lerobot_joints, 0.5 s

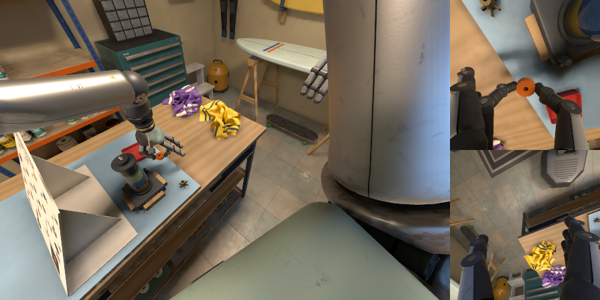R joints 150 -10 98 108 70 56 76, 347 -502 362, 0 0 -100, 0 100 0, 126, tips 0 -75 145, 23 74 147, 0 74 147, -23 74 147. L joints 109 -4 -124 66 -64 31 60, 612 -22 80, 1 -1 -100, 22 98 0, 25, tips 0 24 144, 23 -88 141, 0 -19 146, -23 -85 142. Torso joints 724. Base. Camera 124 -41 579, 57 -33 -75, -50 -87 0
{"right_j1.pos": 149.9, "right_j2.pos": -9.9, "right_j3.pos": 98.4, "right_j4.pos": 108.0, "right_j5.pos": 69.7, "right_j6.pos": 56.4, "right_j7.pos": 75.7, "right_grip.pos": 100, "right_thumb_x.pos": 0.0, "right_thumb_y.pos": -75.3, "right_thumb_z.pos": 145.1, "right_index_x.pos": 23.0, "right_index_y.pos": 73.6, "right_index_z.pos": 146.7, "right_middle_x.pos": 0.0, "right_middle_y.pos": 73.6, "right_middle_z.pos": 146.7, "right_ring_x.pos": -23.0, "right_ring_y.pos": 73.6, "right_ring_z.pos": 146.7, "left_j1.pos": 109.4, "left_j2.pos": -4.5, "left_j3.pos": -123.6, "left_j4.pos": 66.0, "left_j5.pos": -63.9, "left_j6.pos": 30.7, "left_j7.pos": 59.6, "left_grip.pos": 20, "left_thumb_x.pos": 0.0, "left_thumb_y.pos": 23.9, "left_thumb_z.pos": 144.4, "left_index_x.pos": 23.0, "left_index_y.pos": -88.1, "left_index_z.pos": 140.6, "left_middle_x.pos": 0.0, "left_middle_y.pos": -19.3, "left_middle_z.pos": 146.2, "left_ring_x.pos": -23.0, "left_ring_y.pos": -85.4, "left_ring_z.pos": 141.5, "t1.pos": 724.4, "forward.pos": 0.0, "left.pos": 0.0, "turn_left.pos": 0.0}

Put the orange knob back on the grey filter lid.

{"right_j1.pos": 149.8, "right_j2.pos": -10.0, "right_j3.pos": 98.4, "right_j4.pos": 108.1, "right_j5.pos": 69.6, "right_j6.pos": 56.3, "right_j7.pos": 75.7, "right_grip.pos": 100, "right_thumb_x.pos": 0.0, "right_thumb_y.pos": -75.3, "right_thumb_z.pos": 145.1, "right_index_x.pos": 23.0, "right_index_y.pos": 73.6, "right_index_z.pos": 146.8, "right_middle_x.pos": 0.0, "right_middle_y.pos": 73.6, "right_middle_z.pos": 146.8, "right_ring_x.pos": -23.0, "right_ring_y.pos": 73.6, "right_ring_z.pos": 146.8, "left_j1.pos": 119.1, "left_j2.pos": -2.0, "left_j3.pos": -115.7, "left_j4.pos": 74.7, "left_j5.pos": -71.8, "left_j6.pos": 34.2, "left_j7.pos": 100.2, "left_grip.pos": 9, "left_thumb_x.pos": 0.0, "left_thumb_y.pos": 6.6, "left_thumb_z.pos": 137.9, "left_index_x.pos": 23.0, "left_index_y.pos": -87.2, "left_index_z.pos": 141.1, "left_middle_x.pos": 0.0, "left_middle_y.pos": 5.9, "left_middle_z.pos": 135.1, "left_ring_x.pos": -23.0, "left_ring_y.pos": -77.8, "left_ring_z.pos": 145.2, "t1.pos": 725.0, "forward.pos": 0.0, "left.pos": 0.0, "turn_left.pos": 0.0}
